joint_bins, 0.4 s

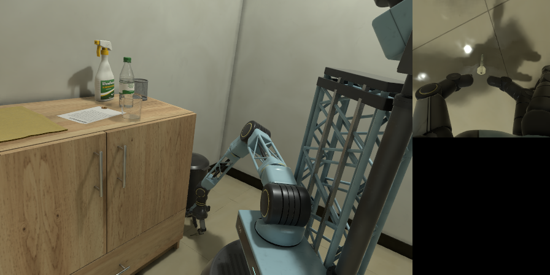R joints 95 78 27 91 -69 28 48, 232 -634 43, 0 -1 -100, 33 -95 1, 26, tips 0 -28 158, 30 124 157, 0 22 160, -30 125 157. Torso joints 11. Camera 470 762 1150, -15 -93 -34, -99 11 12

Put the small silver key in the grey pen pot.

126 133 127 123 130 129 127 39 128 127 128 128 128 128 128 127 128 128 128 128 128
